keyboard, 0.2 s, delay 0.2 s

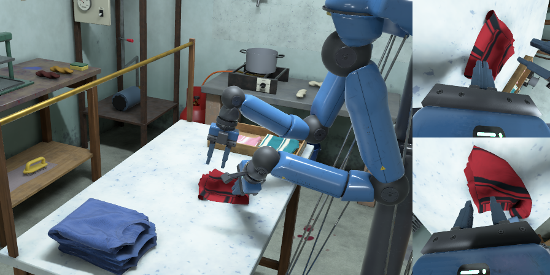R 64 667 1361, -19 98 -9, 98 18 -13, 40. L 131 708 1254, -26 77 59, -14 -63 76, 2. Base. Camera 759, 2 39 92, 100 -5 0

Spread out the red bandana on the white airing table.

R> f14 s14 i1 l3 L> a2 f8 x2
